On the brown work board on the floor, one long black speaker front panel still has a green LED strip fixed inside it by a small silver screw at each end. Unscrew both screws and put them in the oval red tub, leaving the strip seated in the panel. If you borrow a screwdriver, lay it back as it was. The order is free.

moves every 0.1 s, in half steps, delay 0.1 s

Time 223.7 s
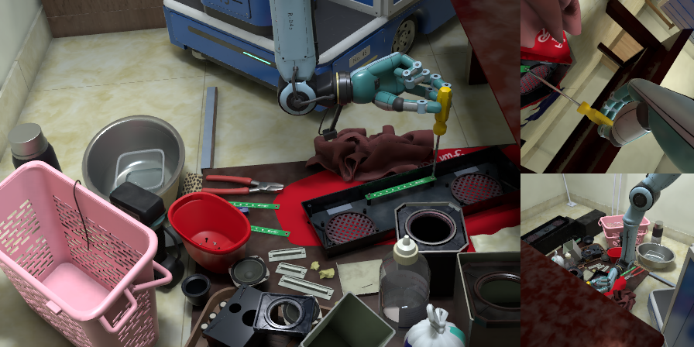C541 R563695517580498440560503580016t517540647i528574649m508574649r488552566l474549561e497583548

R492504490501438502500
R494504490501438502500
R494506490501438502500
R497506488501438502500
R498504490501442502500
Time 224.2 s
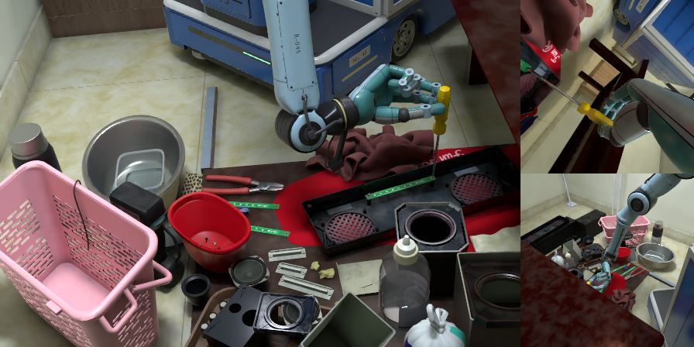C541 R563695517598498481519503598016t518540647i528574649m508574649r488552566l474549561e494591544

R498502494501460502500
R497500499
R499500503500494500500
hold
hold
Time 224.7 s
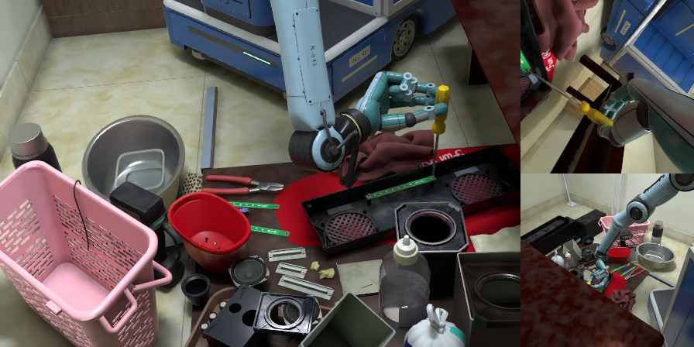C541 R563695517600499503497503600016t518540647i528574649m508574649r488552566l474549561e496600545

hold
R501500502500504500500
R500500504500518500500
R500500506500532500500
R500500511500542500500
